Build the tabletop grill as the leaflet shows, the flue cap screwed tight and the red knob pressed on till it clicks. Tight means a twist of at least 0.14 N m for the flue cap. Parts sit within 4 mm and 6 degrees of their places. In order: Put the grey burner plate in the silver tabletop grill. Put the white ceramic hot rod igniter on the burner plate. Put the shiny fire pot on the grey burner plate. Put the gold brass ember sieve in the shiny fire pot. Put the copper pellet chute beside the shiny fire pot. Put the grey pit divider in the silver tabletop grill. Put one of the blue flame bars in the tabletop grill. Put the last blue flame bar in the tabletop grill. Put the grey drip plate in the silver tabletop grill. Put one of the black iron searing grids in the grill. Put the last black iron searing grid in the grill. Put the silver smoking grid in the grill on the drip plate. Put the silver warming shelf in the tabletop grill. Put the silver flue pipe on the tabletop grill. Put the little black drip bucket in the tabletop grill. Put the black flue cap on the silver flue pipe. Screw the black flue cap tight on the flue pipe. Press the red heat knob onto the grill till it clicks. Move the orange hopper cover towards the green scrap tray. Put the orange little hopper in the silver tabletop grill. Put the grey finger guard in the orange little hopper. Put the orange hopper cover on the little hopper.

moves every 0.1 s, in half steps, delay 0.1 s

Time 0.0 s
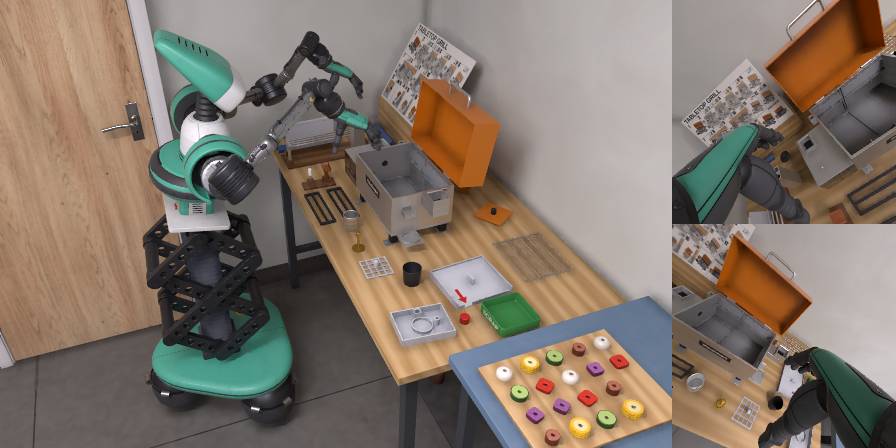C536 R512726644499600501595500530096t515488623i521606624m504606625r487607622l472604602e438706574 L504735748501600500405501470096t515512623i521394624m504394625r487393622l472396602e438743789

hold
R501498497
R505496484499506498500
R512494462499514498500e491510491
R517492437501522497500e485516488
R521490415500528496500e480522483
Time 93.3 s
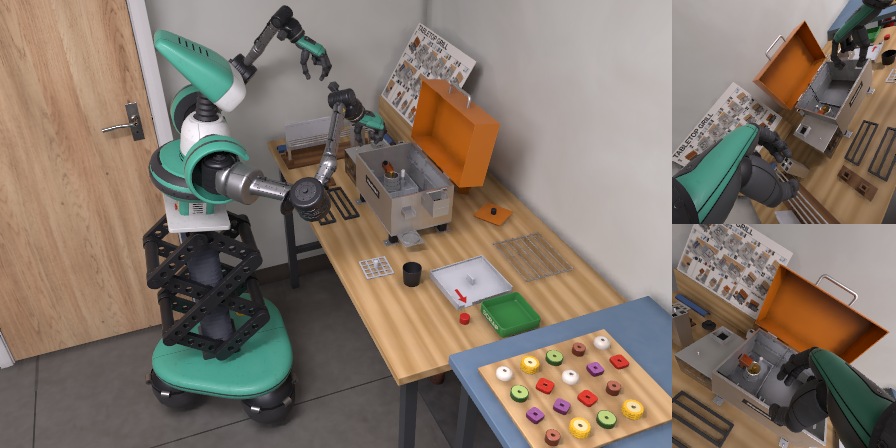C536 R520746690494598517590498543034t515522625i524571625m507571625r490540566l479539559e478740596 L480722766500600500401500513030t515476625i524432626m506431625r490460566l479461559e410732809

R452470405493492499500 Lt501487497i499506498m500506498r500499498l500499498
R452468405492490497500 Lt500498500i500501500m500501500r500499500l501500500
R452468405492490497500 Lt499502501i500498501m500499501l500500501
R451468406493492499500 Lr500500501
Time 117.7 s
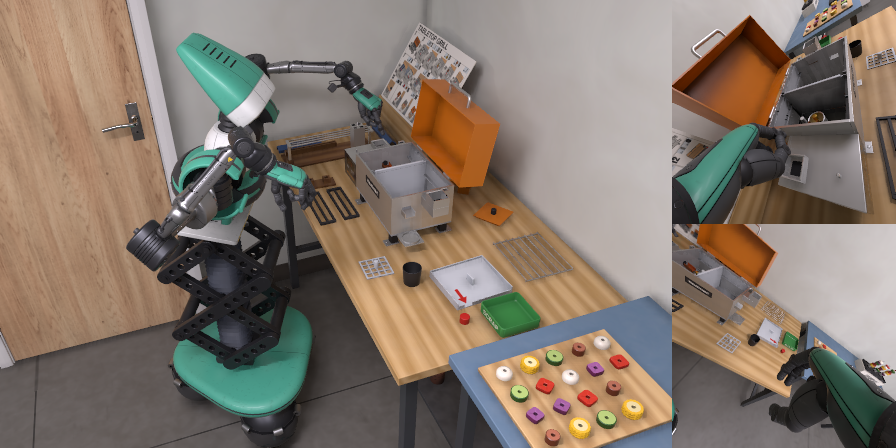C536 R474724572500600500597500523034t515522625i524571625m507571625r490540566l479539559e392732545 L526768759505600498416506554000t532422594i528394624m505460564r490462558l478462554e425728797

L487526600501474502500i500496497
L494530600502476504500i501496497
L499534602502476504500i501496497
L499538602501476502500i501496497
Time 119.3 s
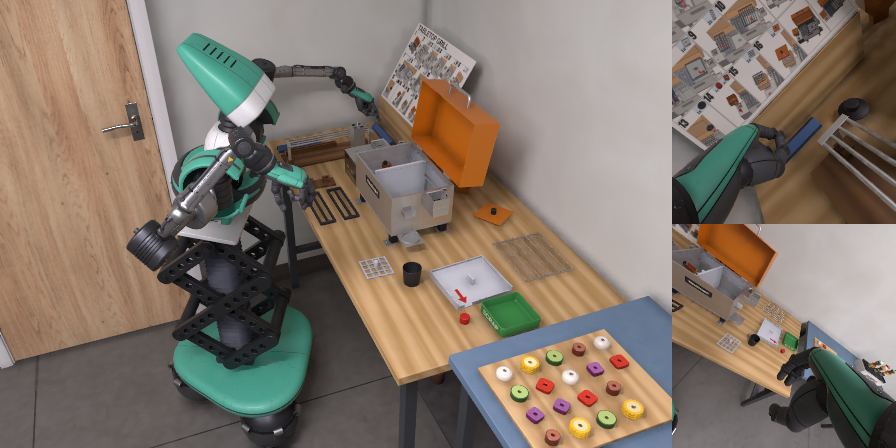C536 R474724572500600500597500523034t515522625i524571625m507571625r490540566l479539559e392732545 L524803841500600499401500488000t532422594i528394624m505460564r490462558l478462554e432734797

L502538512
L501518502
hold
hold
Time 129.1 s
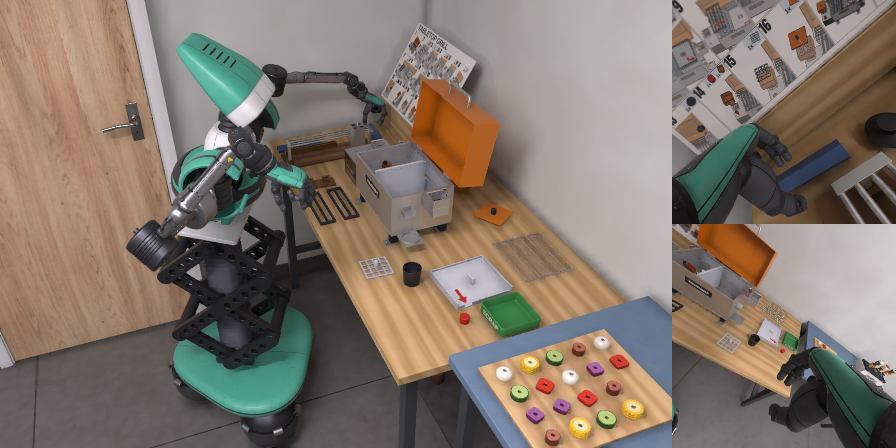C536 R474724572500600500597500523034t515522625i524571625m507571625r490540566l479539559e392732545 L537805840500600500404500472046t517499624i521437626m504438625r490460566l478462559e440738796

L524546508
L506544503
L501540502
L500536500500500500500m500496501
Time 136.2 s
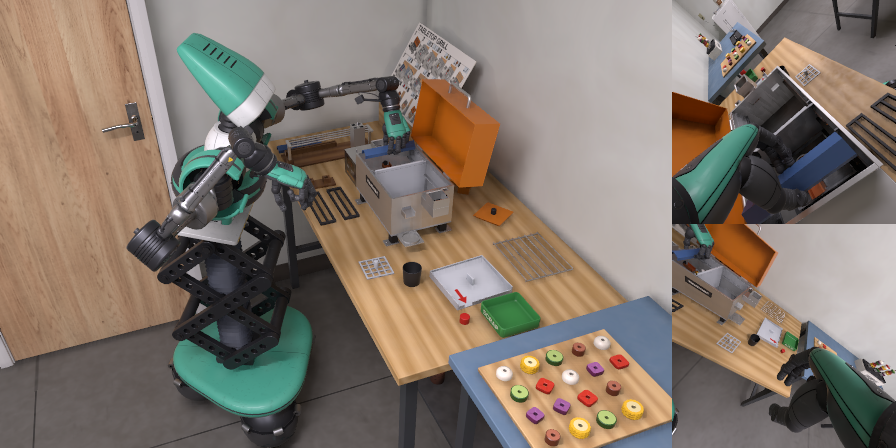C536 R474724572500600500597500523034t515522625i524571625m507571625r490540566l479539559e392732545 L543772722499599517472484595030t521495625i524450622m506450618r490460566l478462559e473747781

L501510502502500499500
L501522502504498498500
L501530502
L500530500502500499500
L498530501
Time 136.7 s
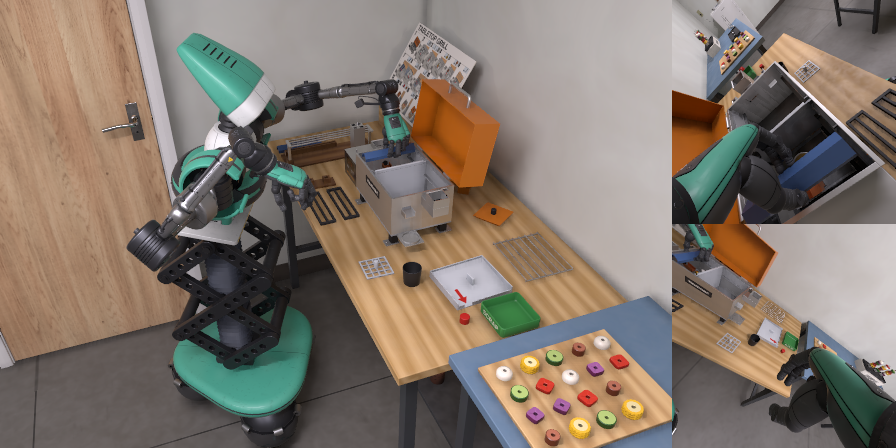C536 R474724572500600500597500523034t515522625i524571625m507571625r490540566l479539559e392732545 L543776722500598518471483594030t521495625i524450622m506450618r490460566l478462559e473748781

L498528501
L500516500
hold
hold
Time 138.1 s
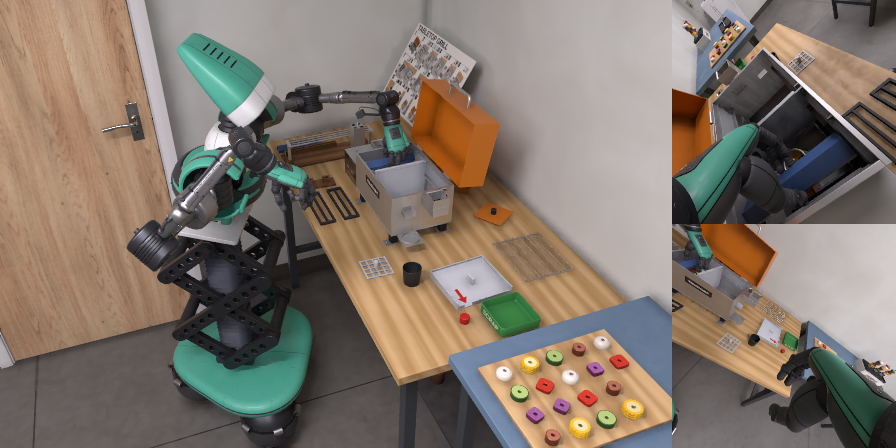C536 R474724572500600500597500523034t515522625i524571625m507571625r490540566l479539559e392732545 L543785722498598521472479594030t521495625i524450622m506450618r490460566l478462559e472750781

L499500503481500494500
L497500504483500493500
L498500501489500497500
hold
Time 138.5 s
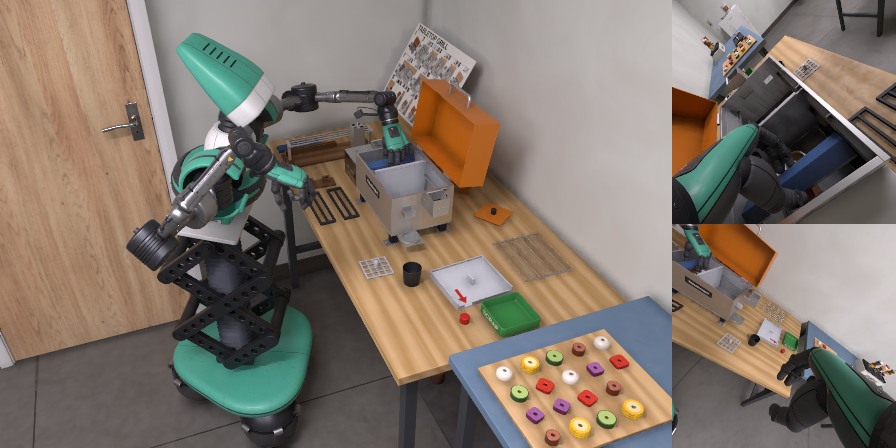C536 R474724572500600500597500523034t515522625i524571625m507571625r490540566l479539559e392732545 L543785722502599510472491595030t521495625i524450622m506450617r490460566l478462559e468750784

hold
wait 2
Lt494512499i503489504m501488507
Lt493519497i504485505m501486507
Lt493521495i503485505
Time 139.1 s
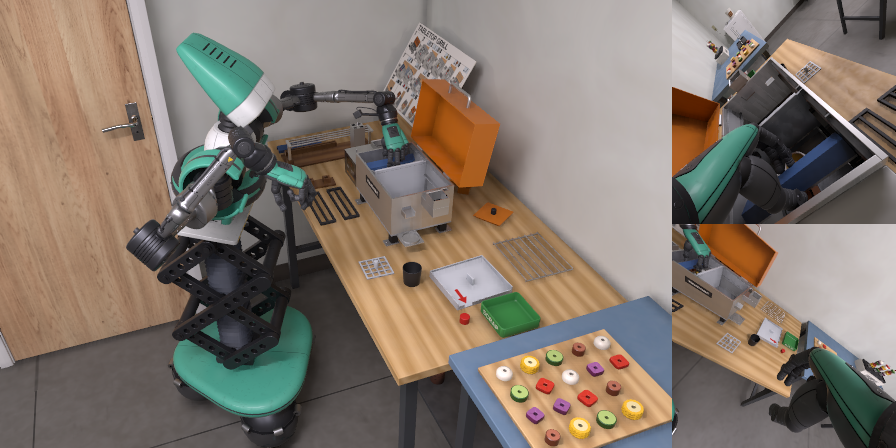C536 R474724572500600500597500523034t515522625i524571625m507571625r490540566l479539559e392732545 L543785722503600509472493596036t519498626i525447623m506447620r490460566l478462559e468750784

Lt496522494i501495502
Lt497518495i499504499m500502500
Li499507498m500505499
hold
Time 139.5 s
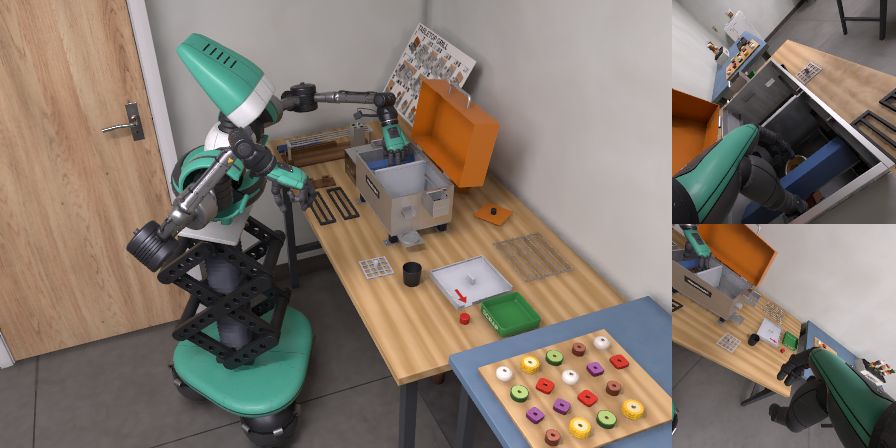C536 R474724571500600500597500523034t515522625i524571625m507571625r490540566l479539559e391732545 L543786721503600508472493596052t517504625i527437627m507437624r490460566l478462559e468750784

Li499503499
hold
hold
L499488512
L499476512
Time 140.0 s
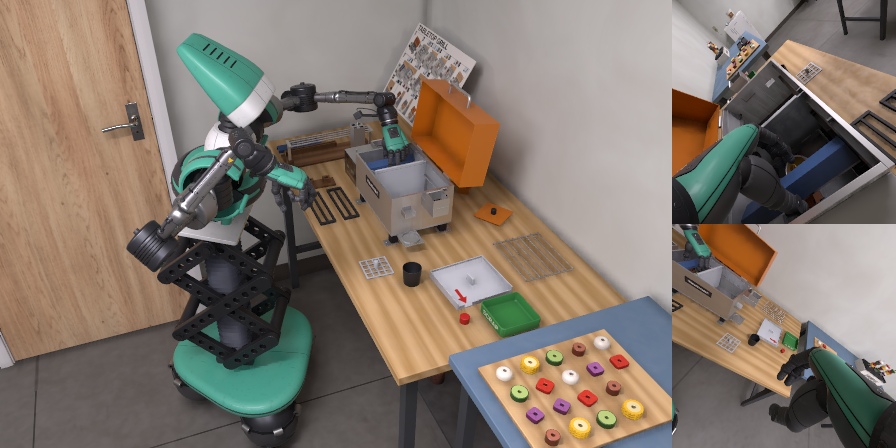C536 R474724571500600500597500523034t515522625i524571625m507571625r490540566l479539559e392732545 L543785721503600508472493596046t516503625i526443625m507442623r490460566l478462559e468750784

L499454512
L498436510
L498426510
L497430511
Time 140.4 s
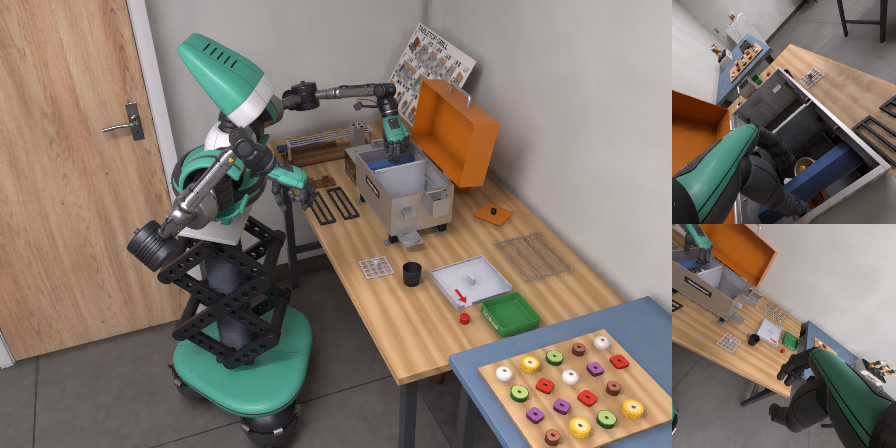C536 R474724571500600500597500523034t515522625i524571625m507571625r490540566l479539559e392732545 L543774721503600508472493596047t514504625i526443625m507442623r490460566l478462559e470748783

L496452509
L498482501500500500500i498500501m499501501
Li497500500m498501501
L502500499m498501502
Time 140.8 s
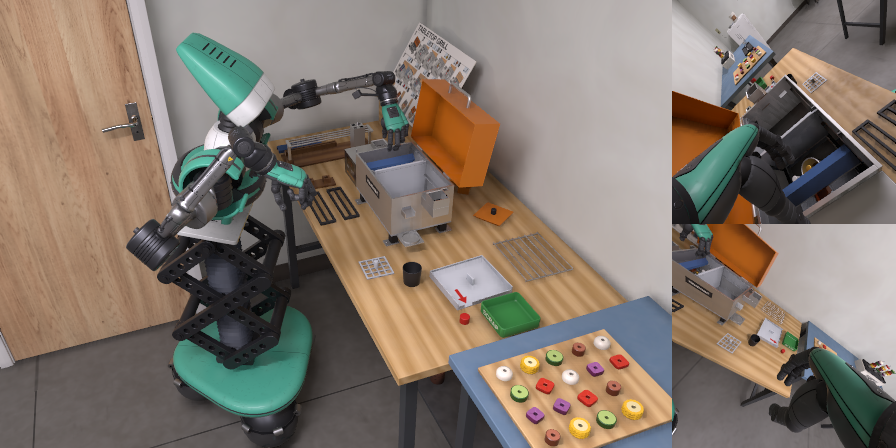C536 R474724572500600500597500524034t515522625i524571625m507571625r490540566l479539559e392732545 L543768723503600508471493596062t514519620i525443625m506442624r490460566l478462559e470746783

Li498500500
Li498500501
hold
hold
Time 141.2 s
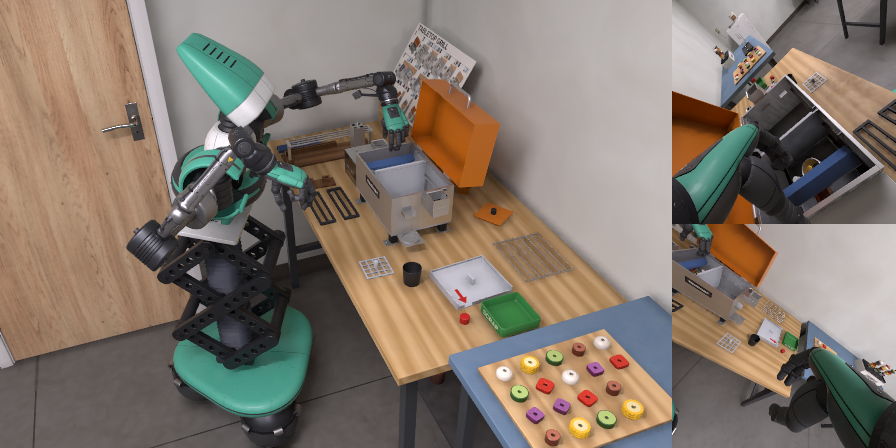C536 R474724572500600500597500523034t515522625i524571625m507571625r490540566l479539559e392732545 L543768722503600508471493596061t514519620i521443626m504443625r490460566l478462559e471746783

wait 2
Lt500475505i502477501m502477500l500499501
Lt501477504i503469500m502469500
Lt501487503i502470500m502466500
Lt501506500i501474498m501478500
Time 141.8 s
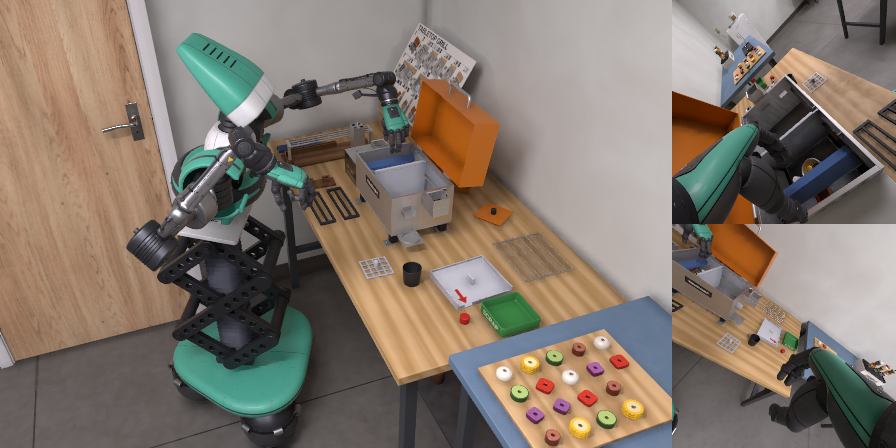C536 R474724572500600500597500523034t515522625i524571625m507571625r490540566l479539559e392732545 L543768722503600508471493596062t514502624i522425627m506425626r490460566l478461559e471746783

Lt501512499i500483499m500480499
Lt500510498i500489499m500487499
hold
Li500496499
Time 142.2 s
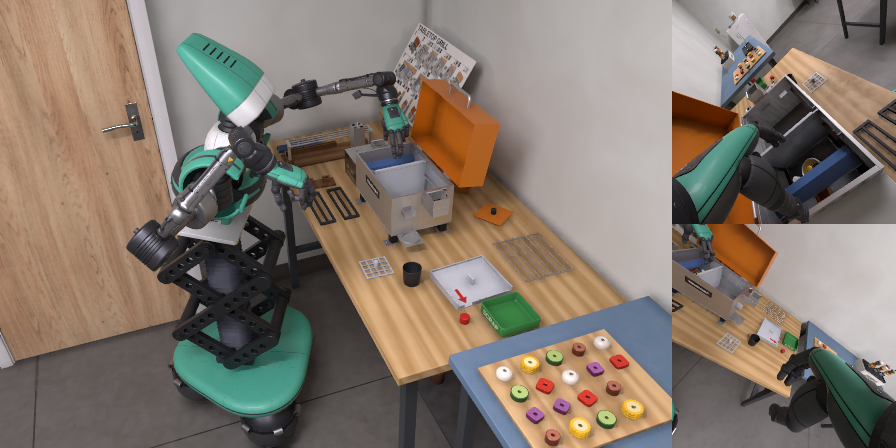C536 R474724572500600500597500523034t515522625i524571625m507571625r490540566l479539559e392732545 L543768722503600508471493596096t515510624i523398625m506396625r490460566l478461560e471746783

hold
hold
hold
L494490505t500492501i500504501m500504500
L489480513500496500500t500486501i500509501m500509500
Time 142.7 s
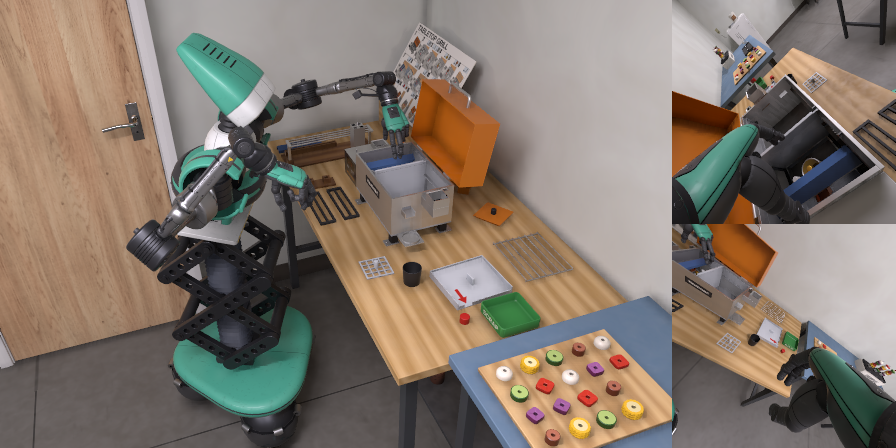C536 R474724572500600500597500523034t515522625i524571625m507571625r490540566l479539559e392732545 L543768722503600508471493596096t515512623i524395624m506394625r490460566l478461560e471746783

L480480526500482500500t500484501i500512500m500512500
L470486538500470500500t500486500i500508499m500512500
L463494546499462498500t500486500i500508499m500512500
L462500547497462499500t500493500i500511500m500512500
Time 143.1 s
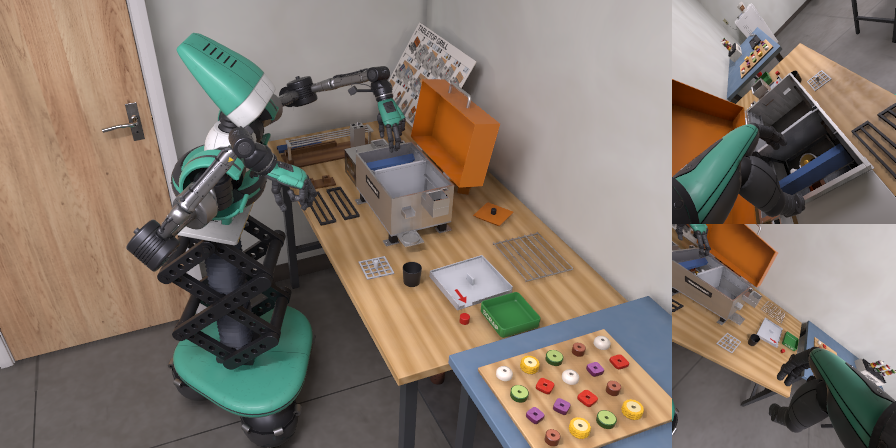C536 R474724572500600500597500523034t515522625i524571625m507571625r490540566l479539559e392732545 L539765727502600509461493592074t515496624i523407625m506406625r490460566l478461560e465744787

L460504548498462501500t500493500i500513500m500512500
L460506548498462501500t500490500i500504501m500503500r500500499l501500499
L461506550500462500500t500499500i500501500m500501500r499500500l501500500
L459506551500462500500t500498500i500503500m500502500
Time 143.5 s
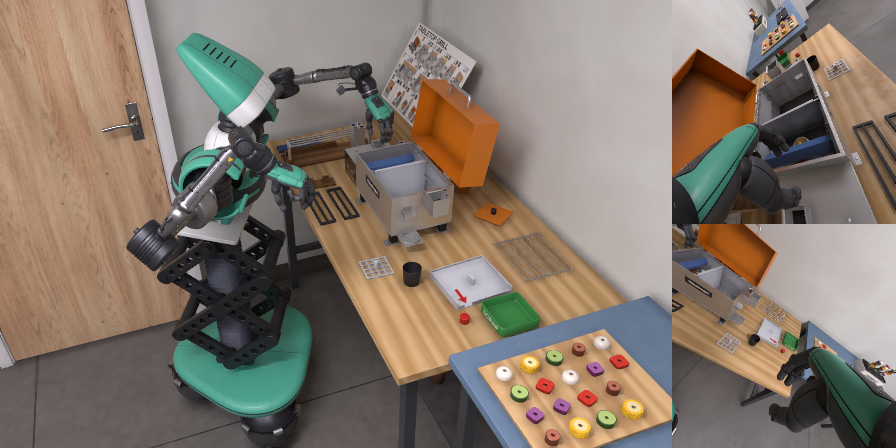C536 R474724572500600500597500523034t515522625i524571625m507571625r490540566l479539559e392732545 L531766737500600508437494577051t515485624i523419625m506419625r490460566l478461560e448739794

L459508551498462501500t501486497i500511498m500511498r500500498l500500499e416468512
L459506551498462501500t500501500i500502500m500502500r501500500l500501500
L459506551499462498500i500499500m500500501l500500501
L459508551500462500500m500496501r500500501l500500501
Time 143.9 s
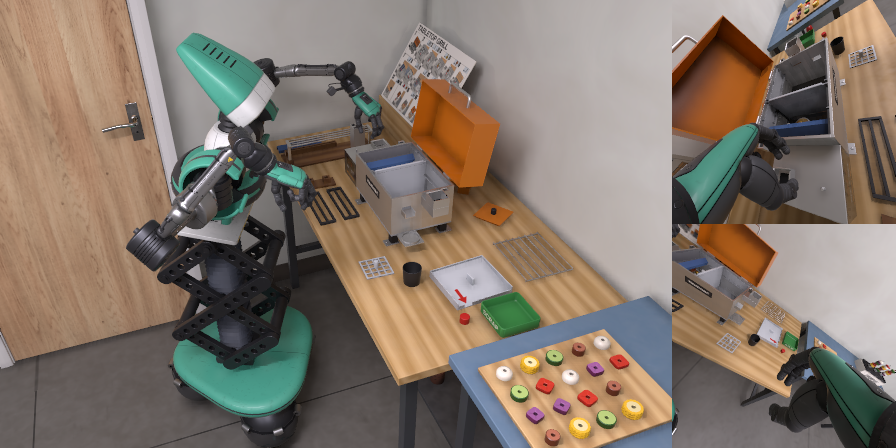C536 R474724572500600500597500523034t515522625i524571625m507571625r490540566l479539559e392732545 L521767749498600507416495554039t515478623i523424625m506424625r490460565l479461559e426730797

L459508551498462501500
L461506550498462501500
L459506551500462500500
L459506551500462500500
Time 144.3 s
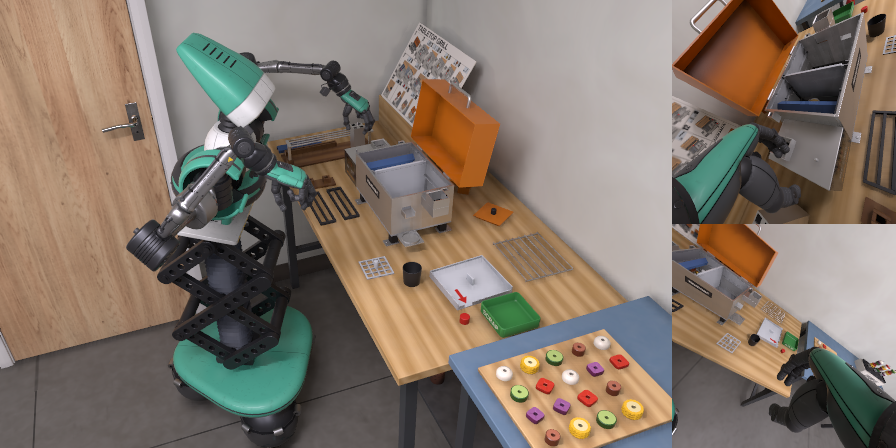C536 R474724572500600500597500523034t515522625i524571625m507571625r490540566l479539559e392732545 L514769758497600505405496532048t515485624i523422625m506421625r490460566l478461560e414725795

L459506551500462500500
L459508551500462500500
L459508551500462500500
L461508550498464501500
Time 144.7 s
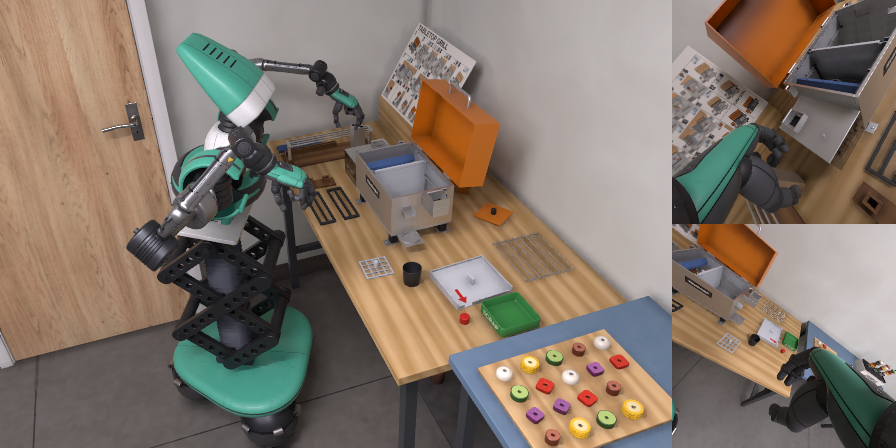C536 R474724572500600500597500523034t515522625i524571625m507571625r490540566l479539559e392732545 L505770769496600503400496505048t515485624i523422625m506421625r490460566l478461560e401720790

L461506550500462500500
L459506551500462500500
L458506549500462500500e460492471
L458508549502462499500e463508477
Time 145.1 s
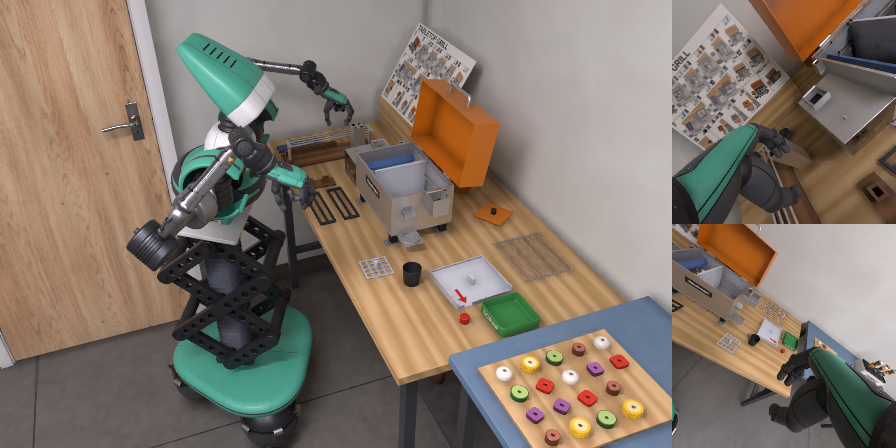C536 R474724572500600500597500523034t515522625i524571625m507571625r490540566l479539559e392732545 L497772779496600502403496478048t515485624i523422625m506421625r490460566l478461560e391717784

L459508551502462499500e465520480
L459506551500462500500e467528485
L459508551500462500500e473528487
L459508551502462499500e474518484
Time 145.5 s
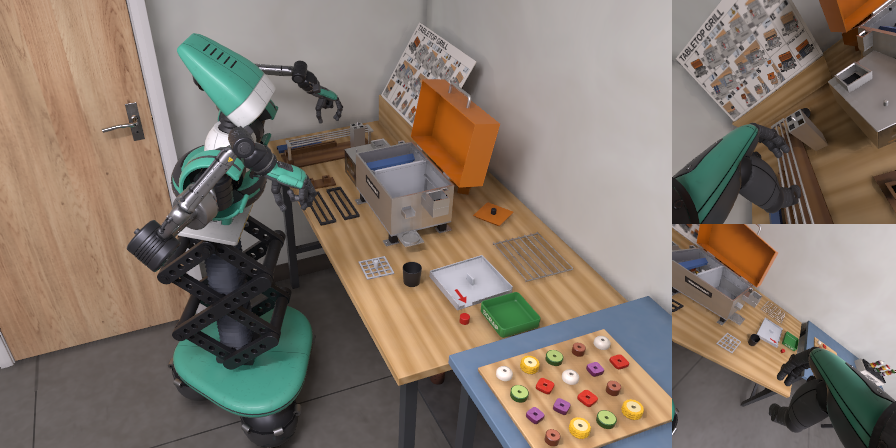C536 R474724572500600500597500523034t515522625i524571625m507571625r490540566l479539559e392732545 L488774790496600500412497452048t515485624i523422625m506421625r490460566l478461560e383720779

L459508551502462499500e477524487
L460506548500462500500e481526490
L460508548500462500500e485536492
L458508549501462502500e487558498
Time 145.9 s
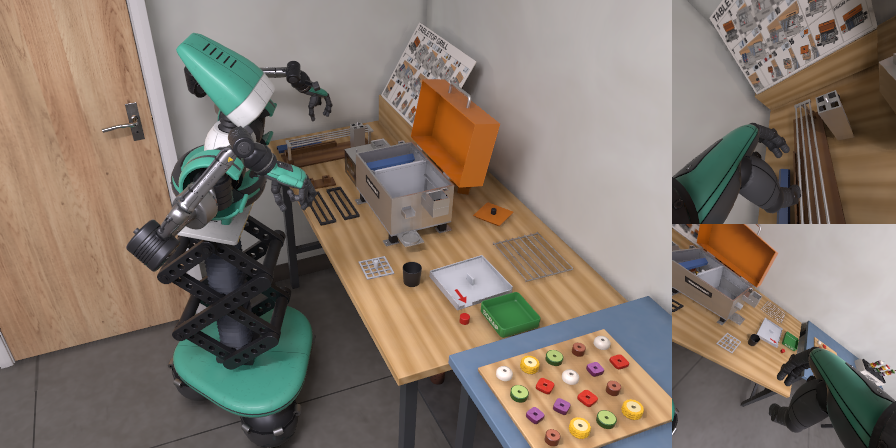C536 R474724572500600500597500523034t515522625i524571625m507571625r490540566l479539559e392732545 L479775802498600499431498427048t515485624i523422625m506421625r490460566l478461560e377727776

L459508551503462501500e492582502
L459508551502462499500e498596501
L461508550500462500500e511604503
L461508550500462500500e523618501
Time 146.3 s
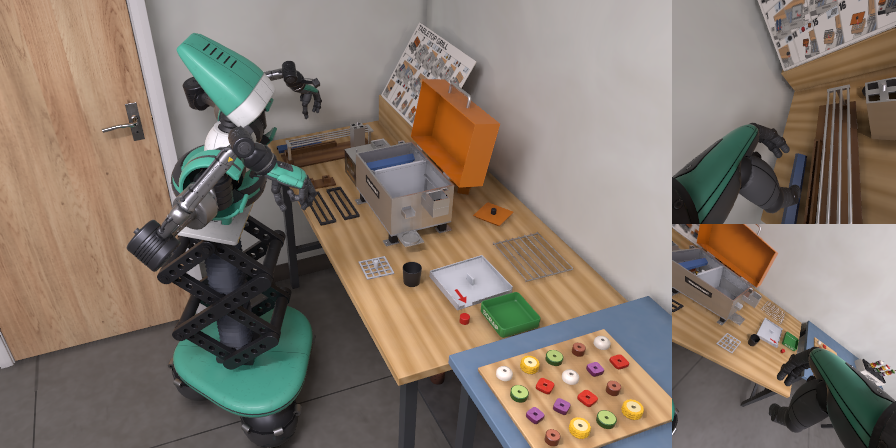C536 R474724572500600500597500523034t515522625i524571625m507571625r490540566l479539559e392732545 L471777811499600499451499413048t515485624i523422625m506421625r490460566l478461560e376741776

L463508549501464502500e536614499
L465512545501462502500e521554500
L468516542501462502500e497484504
L467518540503462501500e488466504
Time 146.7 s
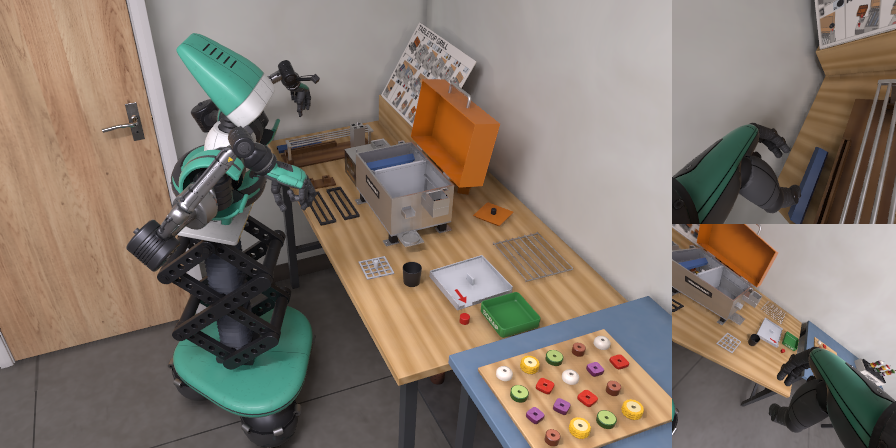C536 R474724572500600500597500523034t515522625i524571625m507571625r490540566l479539559e392732545 L463779821500600499476498403048t515485624i523422625m506421625r490460566l478461560e380761775

L469524535502462499500e492474502
L474532527502462499500
L484544517501462502500
L492554511501462502500e513486516
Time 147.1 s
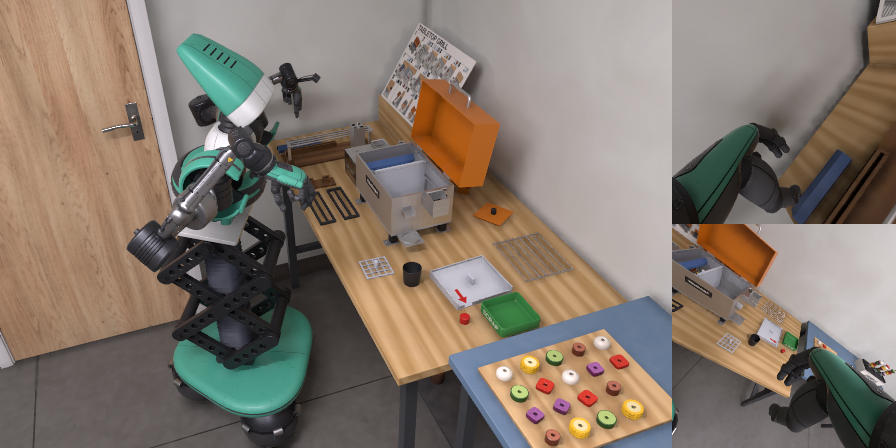C536 R474724572500600500597500523034t515522625i524571625m507571625r490540566l479539559e392732545 L457784828500600499504499400048t515485624i523422625m506421625r490460566l478461560e379755776

L498566505503466501500e509468518
L498572501502472499500e509460518
L499568498502484499500e508476511
L500552500500494500500e506484508
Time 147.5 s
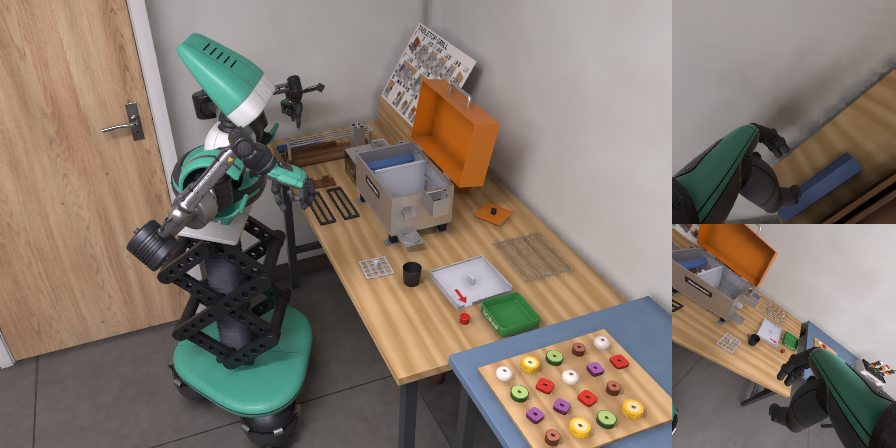C536 R474724572500600500597500523034t515522625i524571625m507571625r490540566l479539559e392732545 L456799830500600500530500405048t515485624i523422625m506421625r490460566l478461560e381749780

L500530500e502492504
L500508500e501494502
Le500498500
hold
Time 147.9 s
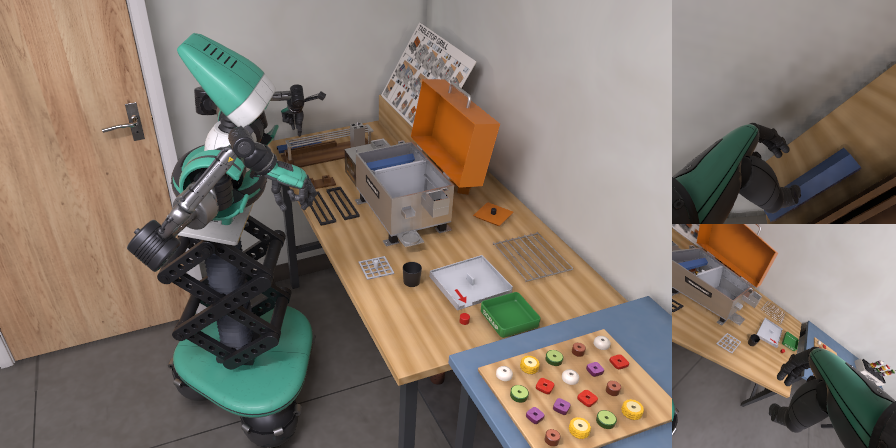C536 R474724572500600500597500523034t515522625i524571625m507571625r490540566l479539559e392732545 L456805830500600500531500405048t515485624i523422625m506421625r490460566l478461560e382748780

hold
L500500500
hold
L500502500
hold
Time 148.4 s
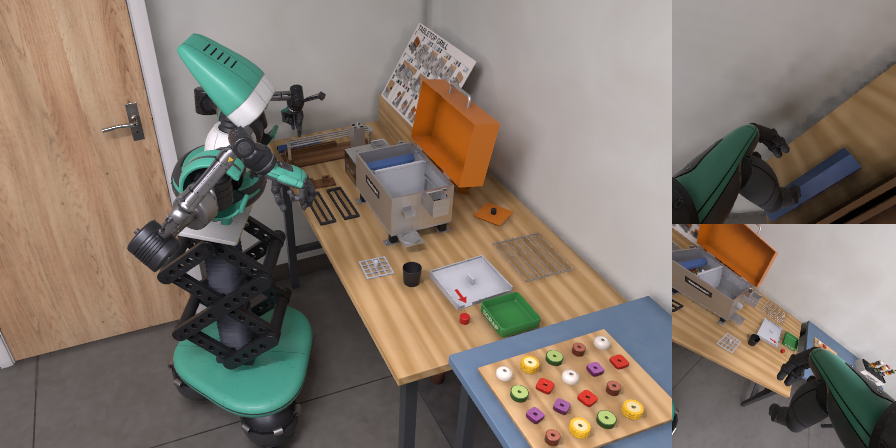C536 R474724572500600500597500523034t515522625i524571625m507571625r490540566l479539559e392732545 L456805830500600500530500405048t515485624i523422625m506421625r490460566l478461560e382748780

hold
hold
Lt498513500i498509501m497510501
hold
Li498510500m498510500
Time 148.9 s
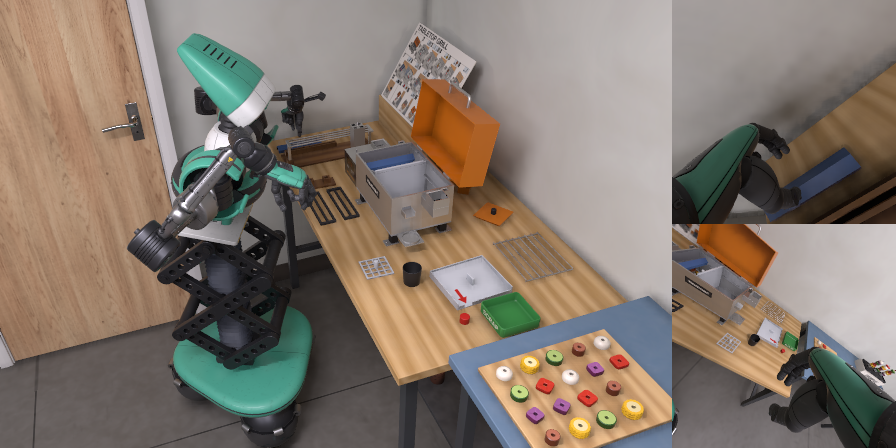C536 R474724572500600500597500523034t515522625i524571625m507571625r490540566l479539559e392732545 L456805830500600500530500405050t514491625i522426626m505426626r490460566l478461560e382748780

Li499507499m500507499
hold
Li500503500
hold
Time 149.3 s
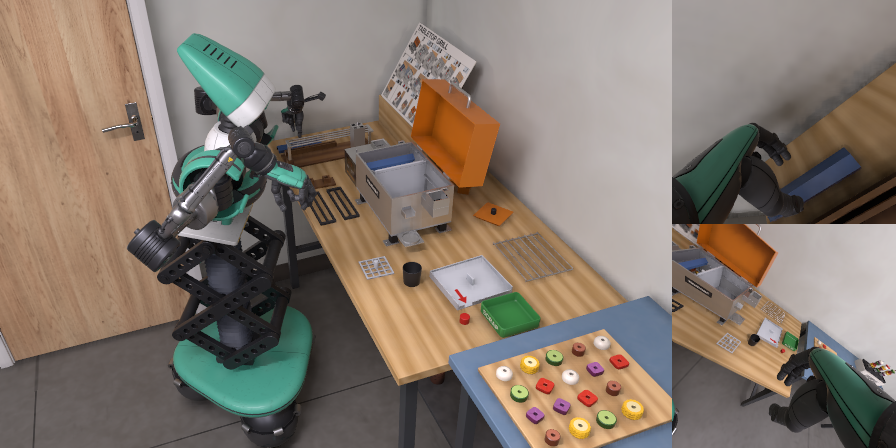C536 R474724572500600500597500523034t515522625i524571625m507571625r490540566l479539559e392732545 L456805830500600500530500405048t513498624i521435625m504435625r490460566l478461560e382748780

hold
hold
L499522498500498500500
L498544496e505490506
L498548496500498500500e510480511
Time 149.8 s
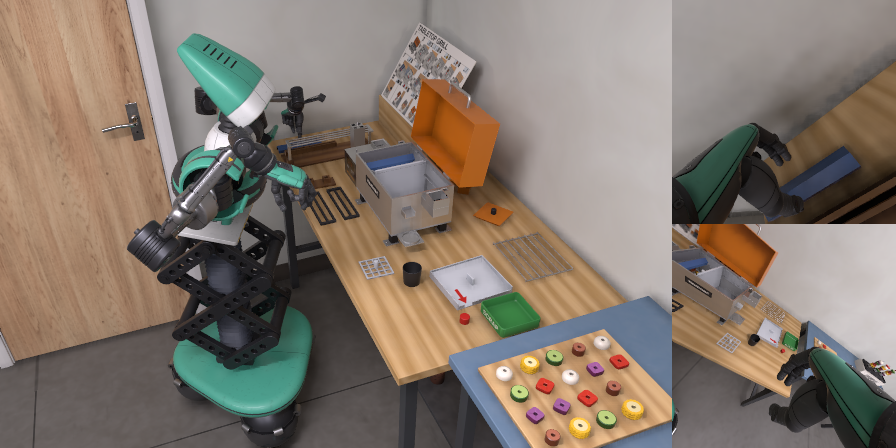C536 R474724572500600500597500523034t515522625i524571625m507571625r490540566l479539559e392732545 L456810829500600500531500405047t513498624i521436626m504435625r490460566l478461560e382747781

L499540498e510480511
L500534500e510480511
L498532501e513478511
L500520500e509482509
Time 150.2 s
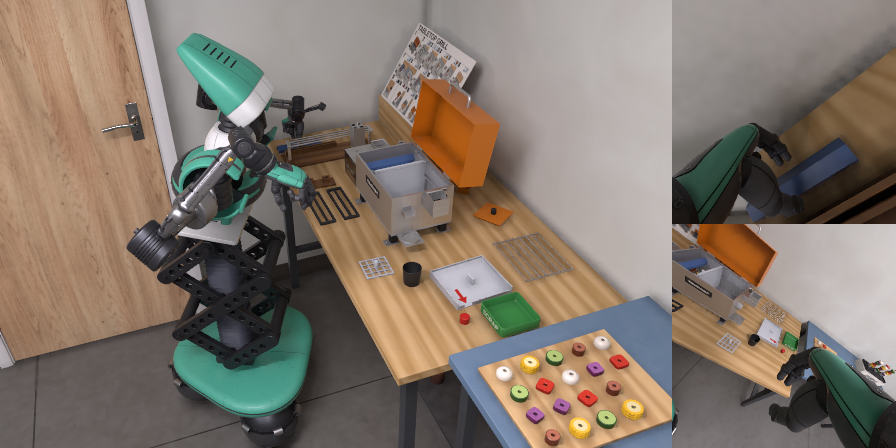C536 R474724572500600500597500523034t515522625i524571625m507571625r490540566l479539559e392732545 L456818829500600500532500405047t513498624i521436626m504435625r490460566l478461560e385743783

hold
hold
hold
L502504499
L502508499
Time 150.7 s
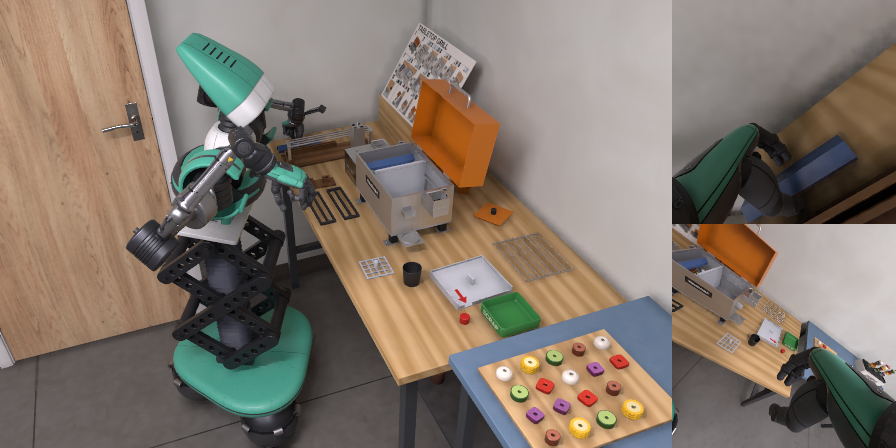C536 R474724572500600500597500523034t515522625i524571625m507571625r490540566l479539559e391732545 L456818829500600500532500405047t513498624i521436626m504435625r490460566l478461560e385742784

L502508499
Li500499500
hold
Li500499500
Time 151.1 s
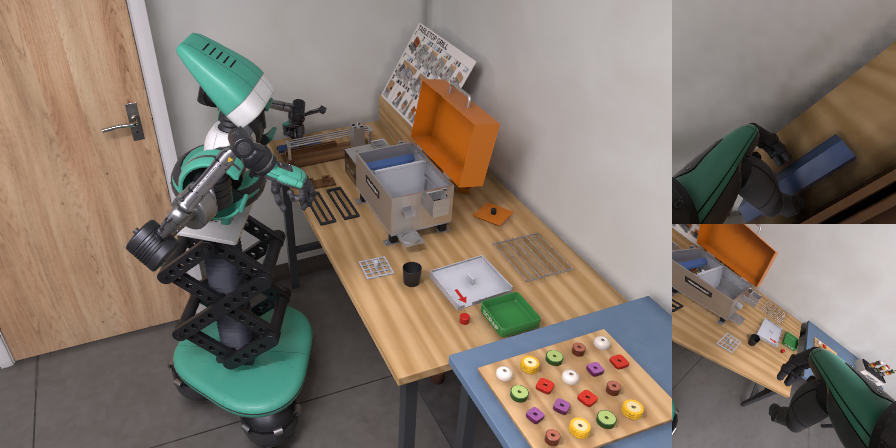C536 R474724572500600500597500523034t515522625i524571625m507571625r490540566l479539559e391732545 L456819829500600500532500405047t513498624i521435625m504435625r490460566l478461560e386742784

Lt502489500m500507500
Lt503481500i500507500m501515493
Li500515495m501515493
Lt502482499m501514492
Lt502475498m500514492
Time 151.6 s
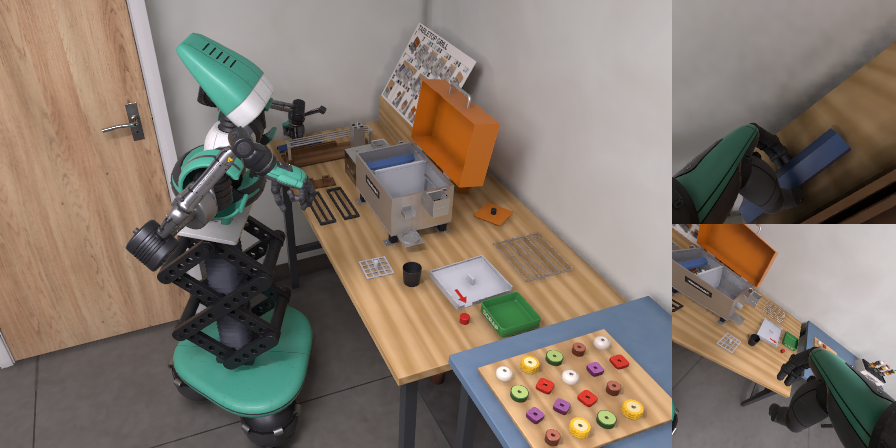C536 R474724572500600500597500523034t515522625i524571625m507571625r490540566l479539559e391732545 L456819829500600500532500405031t516489625i521442624m505443622r490460566l478461560e386742784

Lt502474497i500507497m500514491
hold
hold
Lt501474496
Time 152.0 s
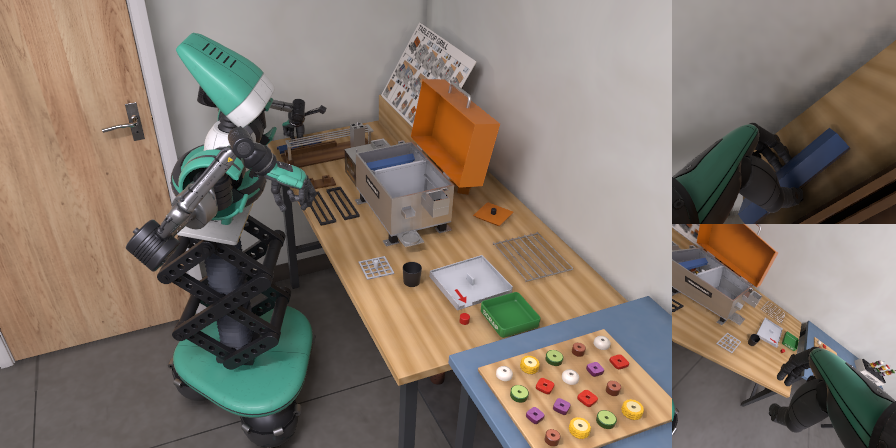C536 R474724572500600500597500523034t515522625i524571625m507571625r490540566l479539559e391732545 L456819829501600500531499405030t517489625i522443623m501445621r490460566l478461560e386742784

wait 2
L499488498
L499476498
L500478500
hold
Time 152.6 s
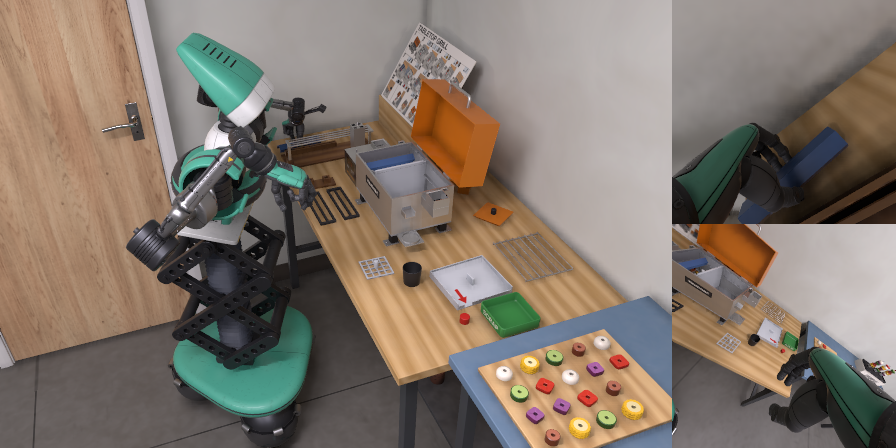C536 R474724572500600500597500523034t515522625i524571625m507571625r490540566l479539559e392732545 L456816829500600500531500405030t518489625i522442624m501446621r490460566l478461560e385741784

hold
hold
L500480500
L500456500
